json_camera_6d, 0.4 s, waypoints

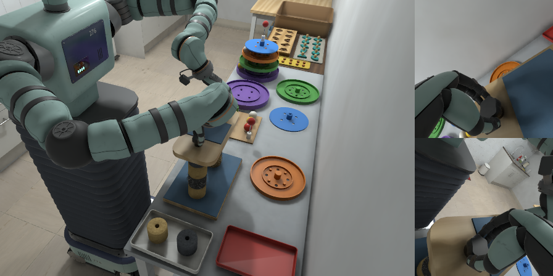R -25 -3 782, -5 74 67, -23 -66 71, 31, tips 12 17 104, 17 61 105, 3 60 105. L 32 -94 887, -6 75 66, -100 -9 1, 31, tips 11 -17 104, 18 -61 105, 3 -60 105. Base. Camera 787, 4 -74 -67
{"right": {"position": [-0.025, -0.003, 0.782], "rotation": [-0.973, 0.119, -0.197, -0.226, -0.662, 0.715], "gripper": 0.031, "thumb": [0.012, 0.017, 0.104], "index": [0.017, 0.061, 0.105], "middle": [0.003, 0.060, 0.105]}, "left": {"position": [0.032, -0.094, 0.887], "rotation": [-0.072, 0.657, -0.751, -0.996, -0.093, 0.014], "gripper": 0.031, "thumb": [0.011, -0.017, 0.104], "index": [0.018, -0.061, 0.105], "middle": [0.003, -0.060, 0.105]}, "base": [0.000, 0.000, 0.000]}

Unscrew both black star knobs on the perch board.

{"right": {"position": [-0.026, -0.003, 0.782], "rotation": [-0.947, 0.182, -0.263, -0.317, -0.642, 0.698], "gripper": 0.036, "thumb": [0.012, 0.015, 0.104], "index": [0.018, 0.066, 0.105], "middle": [0.003, 0.063, 0.105]}, "left": {"position": [0.030, -0.094, 0.885], "rotation": [0.018, 0.670, -0.742, -0.999, -0.024, -0.045], "gripper": 0.037, "thumb": [0.011, -0.014, 0.104], "index": [0.018, -0.064, 0.106], "middle": [0.003, -0.064, 0.105]}, "base": [0.000, 0.000, 0.000]}
